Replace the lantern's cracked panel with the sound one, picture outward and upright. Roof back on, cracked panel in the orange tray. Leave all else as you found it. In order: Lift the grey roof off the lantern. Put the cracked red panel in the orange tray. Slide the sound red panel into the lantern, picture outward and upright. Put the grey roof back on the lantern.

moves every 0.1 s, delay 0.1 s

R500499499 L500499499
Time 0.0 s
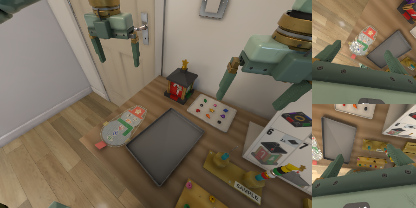C547 R553548300499600500597501475110e612501258 L471547344500600501597500475110e410511311 E515548

E492501
E471503
E441506
E408509
E380512
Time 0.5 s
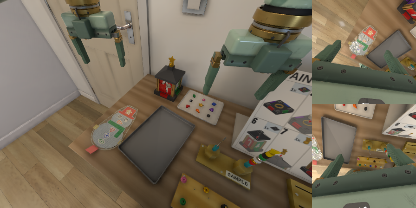C549 R538548310499600499600501495110e604500280 L450547336500600501600500495110e396510291 E503549

E359514
E347515
E346515
E355514
E375512
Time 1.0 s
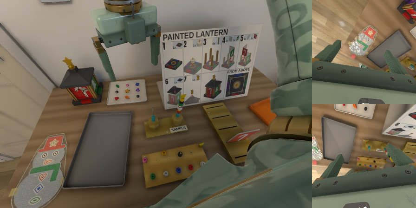C553 R474547315500600499574501567110e542499341 L393545271499600500574500567110e387509201 E458553

E404509
E439506
hold
hold
hold
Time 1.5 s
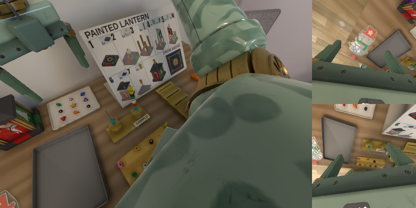C555 R449546302500600499547501588110e504499349 L387545233499600500547500588110e405509165 E438555

hold
hold
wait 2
R501496499 L501496499e503493498
R501488499e502491498 L502488499e508480498
R502480499500500501500e504484496 L503479499501500501500e511469499
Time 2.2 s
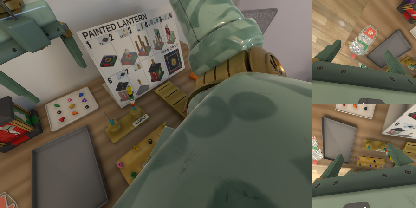C555 R448546302500600499547501588110e503499349 L387545232499600500547500588110e406507164 E438555

R503474499e506478495 L502473499e512466500
R502472499e506475493 L501471499e512466502
R500477500e504478494 L500477500e509472503
R500479501e504479494 L499479500e508475503
R500481500e503480495 L499481500e507477503
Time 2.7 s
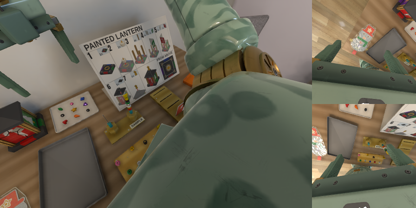C555 R443544305499600499547501588110e501499349 L381543235499600501547500588110e407502168 E438555

R500484500e502481495 L500484501500500500500e506478503
R499490501e501485496 L500490501e504483503
R499497501500500499500e500493498 L499498500
Re499499499
hold
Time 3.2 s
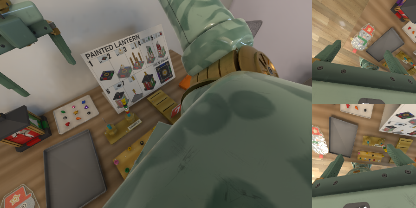C555 R439548306501600499547501588110e498500349 L378546237499600501547500588110e405503171 E438555

L501497500500500500500
hold
B500502499
B500509497
L500500499 B501520494
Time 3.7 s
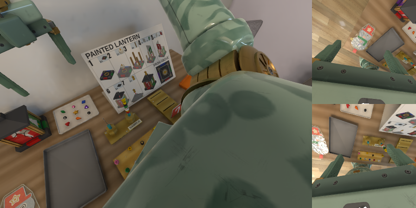C555 R439547306500600499547501588110e498500348 L378546237499600500547500588110e405502170 E438555

B502532491
B502542488
B503550486
B503555484
B503557483
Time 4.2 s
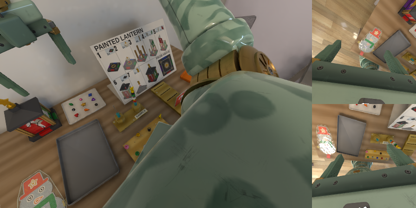C555 R439547306500600499547501588110e498500349 L378546237499600500547500588110e405502171 E438555

B503558483
B503555484
B503549486
B503541488
B502531491
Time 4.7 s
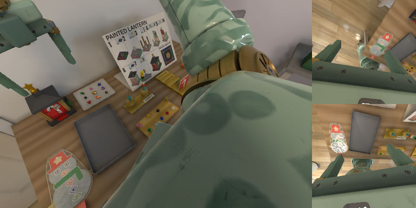C555 R439547306500600499547501588110e498500349 L378546237499600501547500588110e406502171 E438555

B501520494
hold
hold
hold
hold
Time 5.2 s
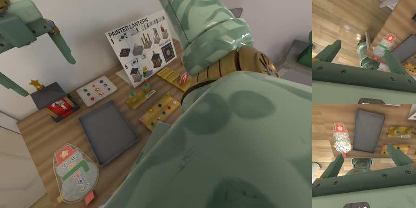C555 R439547306500600499547501588110e498500348 L378546237499600500547500588110e405502170 E438555

hold
E502498
E519489
E548473
E579455
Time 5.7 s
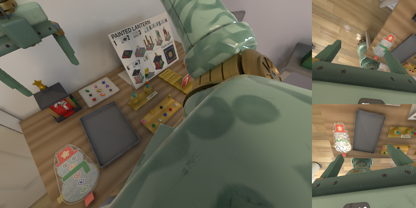C553 R444548310500600499553501585110e506500348 L378546245499600501553500585110e401503177 E442553

E597445
E595446
E572459
hold
hold
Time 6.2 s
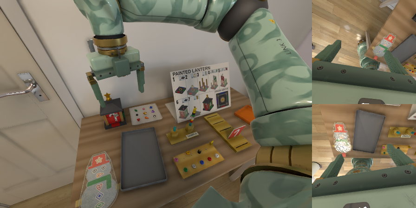C538 R481552324500600499583501555110e553504333 L394550293500600501584500555110e386507221 E467539

hold
hold
hold
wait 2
R505499500500505500496 L505501504501501501500
R511499501500509500489 L510504510503501501491
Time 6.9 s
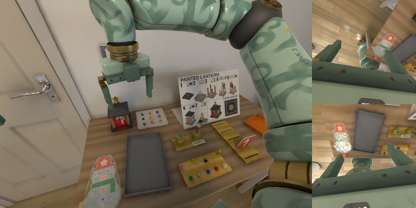C538 R483552324500600499586501551108e555505331 L396551295499600502585500553110e386507224 E468538

R515500503500513500500 L518508519506502503500
R517500503500516500493 L526511527509503504485
R519499503500517500500 L532513533511504505500
R519499503500517500493 L534514537512504505492
R518500503500517500500 L535515538512505505500
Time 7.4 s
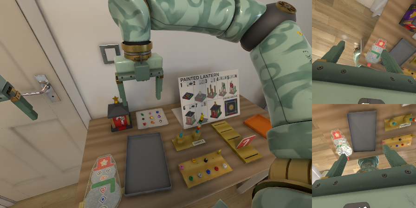C538 R492552326499600499597501524085e564506331 L409557311492598517588499548085e389510233 E468538

R518500503500517500493 L535515538512505505492
R518499503500516500500 L535515538513504505500
R519499503500516499493 L536514538513504505492
R519500503500517499500 L536514538513505505500
R518500503500517500493 L536514538513505505491
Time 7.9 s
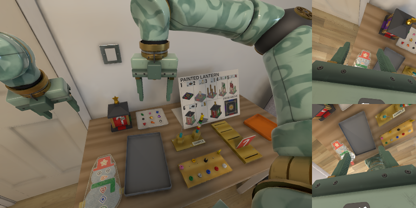C538 R502552328500600499600500493071e574508330 L428565331485591539592498539069e397515249 E468538

R518499503500517500500 L536514538513505505500
R518499502501516500496 L536514538513504505492
R515500502501514500500 L536514538513504505500
R512500502500511500500 L535513537512505505494
R507499501500506500500 L530513534511504505500
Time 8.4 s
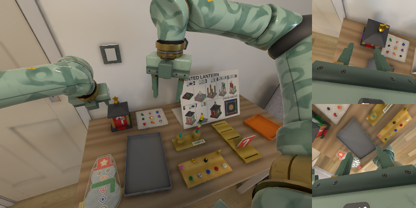C538 R510552330499600500594501466060e582511329 L447573352482579559595499531046e412523263 E468538

L524513530510503504500
L514511521506502502500
L504508513503501501500
L499505506
hold
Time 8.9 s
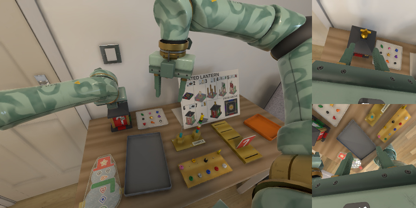C538 R511552330499600500594501465060e583511328 L454579362481572566596500528046e420530269 E468538

hold
hold
hold
L499502503
L497506508501500501500
L496512516
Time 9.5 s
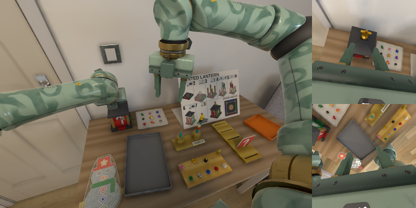C538 R511552330499600500594501465060e582511329 L453580364480572567596500528046e421531269 E468538

L494517521501500501500
L493520522
L494519520501500500500
L496514514
L498508508
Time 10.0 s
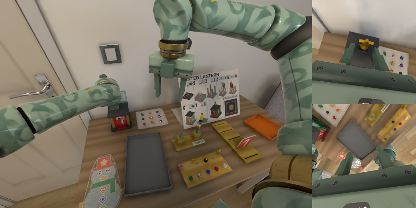C538 R511552330499600500594501465060e582511328 L450590374480571567596501528046e429541273 E468538

L499503504501500500500
hold
hold
L500499499500500500460
L500499499500500500460
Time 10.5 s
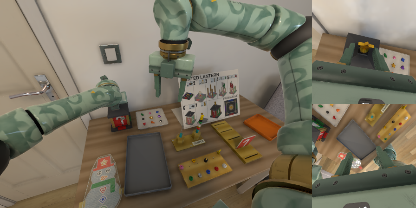C538 R511552330499600500594501465060e582511328 L450591375480571568596501528037e430542273 E468538

L500499499500500500463
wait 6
L501498499
hold
hold
L500499500
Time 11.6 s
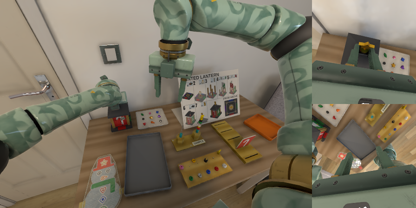C538 R511552330499600500594501465060e583511328 L450590375480571568596501528024e430541273 E468538

L500498500
L500494499
L500488498e498490499
L500481496e495485498
L501478492
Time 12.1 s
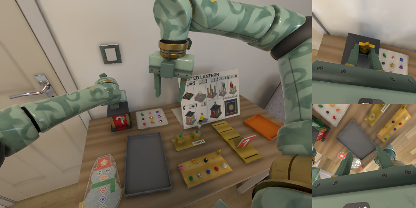C538 R511552330499600500594501465060e582511328 L450586375480571568596501528024e429538273 E468538

L502483480
L501489468
L502495458500501500500
R499500499500501500500 L503497452
R496503502500502500500 L503499449e472483482
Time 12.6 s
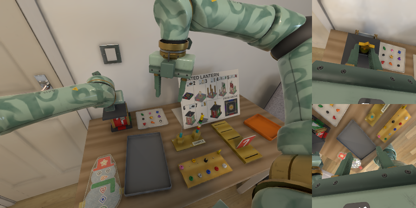C538 R511552330499600500593501464060e582511329 L451581357481570569596500527024e415530266 E468538

R490506506500505500494 L502499449e476482482
R480512512500509500500 L502499450
R471518517500513499495 L502499449
R465523521501516499500 L502499449
R462525523501518500495 L503499450
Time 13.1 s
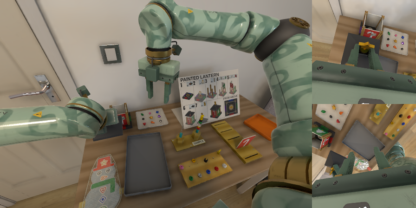C538 R499560337500600499585499447049e571513333 L452580330481570569596500527024e403522257 E468538

R461525523501518501500 L503499454
R461525524501518501495 L503499460
R460525524501518500500 L502499471
R460526524501518500495 L501500482
R460526524502518501500 L500500491
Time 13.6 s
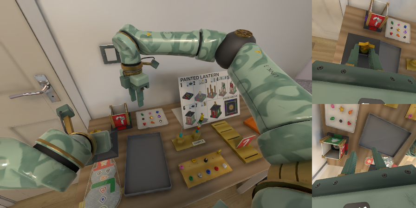C538 R477573350501600499562499422034e548520337 L454580312481570568596500527024e400517252 E468538

R461525524502519501495
R461524524501519501500 L501499499500501500500
R461525524501518501497
R466525520502515500500
R474523515502511500500
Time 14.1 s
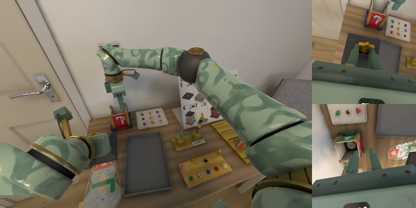C538 R457588362501600499534499406026e523530333 L454580311481571568596500526024e400517251 E468538

R485519509501507501500
R495514504501503501500
R499508501
hold
hold
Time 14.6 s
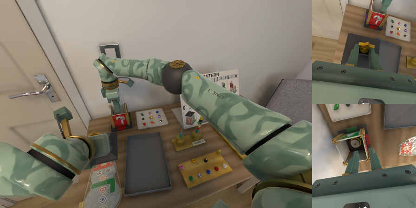C538 R453594365500600500528500404026e517535330 L454580311481571568597500526024e399517251 E468538

hold
hold
hold
R501498499
hold
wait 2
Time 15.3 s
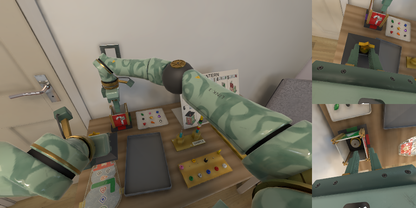C538 R453594365500600500528500404026e517535331 L454580311481571568597500526024e399517251 E468538

R500505499
R499512498
R498521497499500501500
R498525498
R500522498
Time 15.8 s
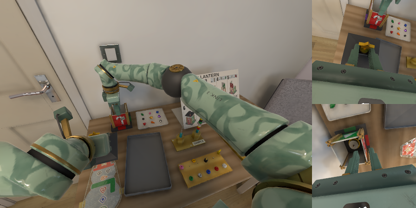C538 R452602364499600499528499404026e517540330 L454580311481571568597500526024e399517251 E468538

R500514499
R501507499
hold
hold
R500499500500500500474
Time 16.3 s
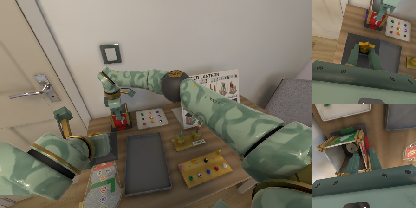C538 R453606363499600499528499404026e517542331 L454580311481571568597500526024e399517251 E468538

hold
hold
hold
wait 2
R500492499
R500484500
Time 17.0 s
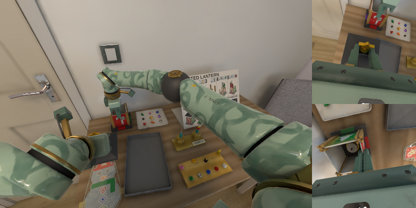C538 R452605364499600499528499404001e517541330 L454580311481571568597500526024e400517251 E468538

R501471500
R501461500
R500455499
R501454499
R508459499501501500500
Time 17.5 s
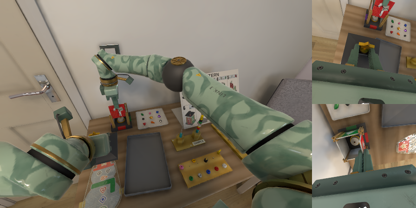C538 R453585364499600499528499404001e517530330 L454580311481571568597500526024e400517251 E468538

R518468499501503500500
R533480499502505499500
R546489498504506498500
R553494497504507498500
R556495496504507499500
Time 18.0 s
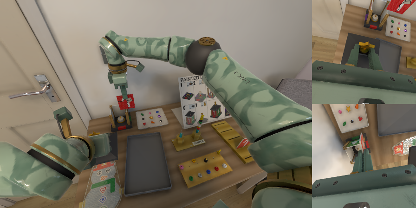C538 R471575363501600505519505402001e539521336 L454580311481571568597500526024e399517251 E468538

R557496496504507498500
R557495496504508498500
R556495497505508498500
R557496497505508498500
R557497497504508498500
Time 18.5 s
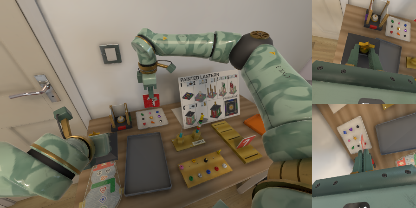C538 R501573362505599514505514401001e569519336 L454580311481571568597500526024e399517251 E468538

R557498497504508498500
R557498498505508498500
R557498499505508497500
R557499499505508497500
R557500499505508498500
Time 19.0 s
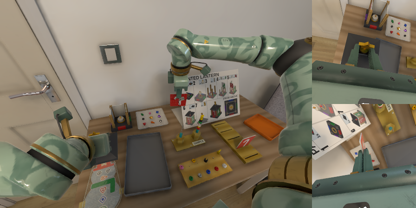C538 R532572361510597522492523403001e595523326 L454580311481571568597500526024e399517251 E468538

R558501500505509498500
R558502501505509497500
R557503502505509497500
R557503502506509497500
R557505503506509497500
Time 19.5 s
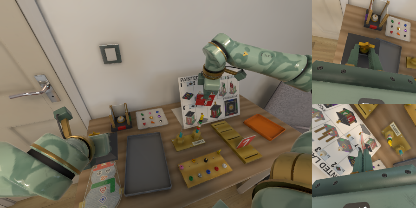C538 R562573362517594530477533409001e615536311 L454580311481571568597500526024e399517251 E468538

R556506504506509498500
R557508505505509498500e519526469
R558509505505510497500e518517467
R558510505506510496500e517509466
R557511505507510496500e514504468
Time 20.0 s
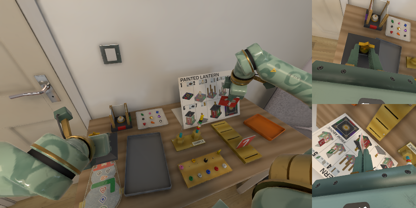C538 R592578365526590536464543418001e625549294 L454580311481571568597500526024e399518252 E468538

R557513505507510497500e513500468
R557514505506509497500e511497471
R557516505506509497500e508494474 Le500499500
R556517504507510497500e507491476
R555518503507510498500e505489481
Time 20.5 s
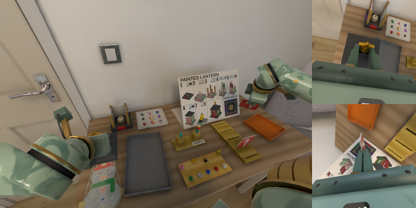C538 R622586367536584540452554431001e630547279 L454580311481571568597500526024e399517251 E468538

R555518502506509498500e504489484
R555519501506509497500e502495489
R553520500506508497500e501502492
R548521499506507498500
R540519498505506498500
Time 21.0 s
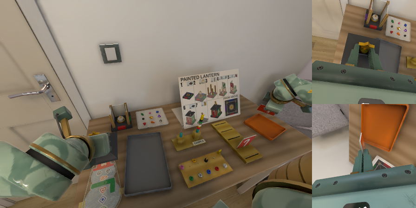C538 R649596368545578543444562445001e631545273 L454579311481571568597500526024e400517251 E468538

R525517499503504498500
R511514499501502499500
R503508500
R501502500
hold
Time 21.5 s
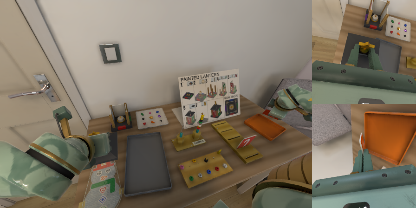C538 R656602368548577543443564449001e631547273 L454579311481571568597500526024e400517251 E468538

hold
R500504499
R499510500500501500500
R499518500e499499506
R499523500e499500508
R499519499e499502506
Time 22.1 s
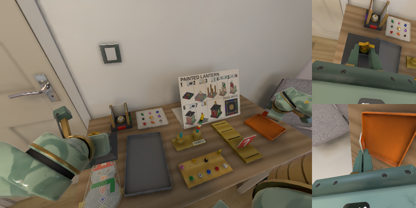C538 R656608368548577542442564449001e631547275 L454579311481571568597500526024e400517251 E468538

R500512499501500500540
R500506499500500500540
R500501500500500500540
R500499499500500500540
R500499499500500500540
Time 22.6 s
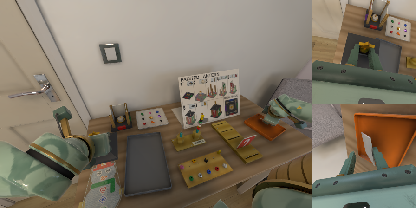C538 R656613368549577542442564450058e631547276 L454579311481571568597500526024e400517251 E468538

R500500499500500500536
R500500500
hold
hold
hold
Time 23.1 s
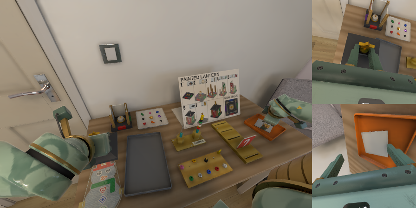C538 R656613368549577542442564450110e631547276 L454579311481571568597500526024e400517251 E468538

R499493498
R497485497
R492475494498498500500
R487470490497495501488
R481476487494491502500e503490483
